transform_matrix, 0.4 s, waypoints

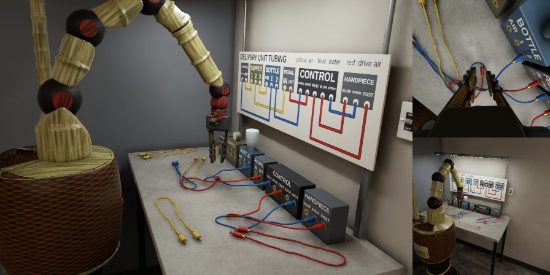R 596 96 95, 0 0 -100, 82 -57 0, 24. Base. Camera 128 -1084 516, 32 91 -26, 94 -33 2
matrix: 0.571 0.821 -0.001 0.596 0.821 -0.571 0.003 0.096 0.002 -0.003 -1.000 0.095; gripper: 0.024
base: 0.000 0.000 0.000

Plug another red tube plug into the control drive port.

matrix: 0.572 0.820 0.006 0.575 0.820 -0.572 -0.001 0.063 0.003 0.005 -1.000 0.041; gripper: 0.021
